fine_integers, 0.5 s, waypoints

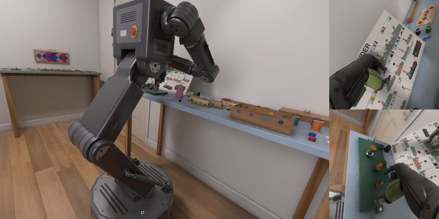R 279 147 849, -3 2 -100, 58 81 0, 55, tips 16 -1 124, 15 94 125, 6 44 74, -10 40 66, -22 39 59. L 484 263 995, 1 0 -100, -77 64 0, 13, tips 15 -27 124, 15 -67 125, 6 -44 74, -10 -41 66, -21 -40 60. Base. Camera -481 -636 1005, 71 64 -28, 69 -72 9
27856,14667,84940,-9489,-29598,-207,5497,1563,-124,12443,1550,9361,12536,644,4384,7435,-989,4015,6587,-2159,3872,5936,48405,26283,99455,-13294,28393,-33,1275,1487,-2749,12381,1517,-6682,12545,608,-4365,7378,-959,-4064,6634,-2091,-3952,5975,0,0,0

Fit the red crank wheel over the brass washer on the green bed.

29458,8933,91764,-9489,-29592,-191,2263,1480,2144,12438,1492,7353,12526,572,4386,7397,-994,4007,6591,-2136,3875,5940,48409,26298,99454,-13194,28359,43,1249,1491,-2748,12382,1525,-6671,12543,600,-4387,7394,-962,-4071,6588,-2134,-3934,5916,20,-21,0
